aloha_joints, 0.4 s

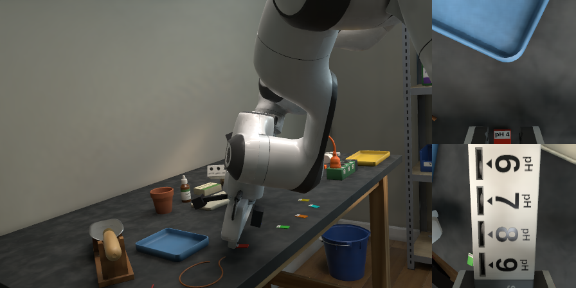R joints -5 11 13 122 36 42 -33, 641 -234 124, 12 46 -88, 27 -87 -41, 40. L joints 29 26 6 115 -27 32 -105, 585 12 19, 24 8 -97, 32 -95 1, 25. Camera 152 728 361, 53 -83 -15, -85 -52 -9
[0.504, 0.454, 0.104, 2.016, -0.472, 0.563, -1.830, 0.31, -0.093, 0.185, 0.230, 2.134, 0.637, 0.739, -0.582, 0.50]

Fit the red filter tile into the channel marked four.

[0.507, 0.465, 0.100, 2.015, -0.479, 0.553, -1.821, 0.15, -0.094, 0.184, 0.230, 2.135, 0.639, 0.738, -0.584, 0.37]
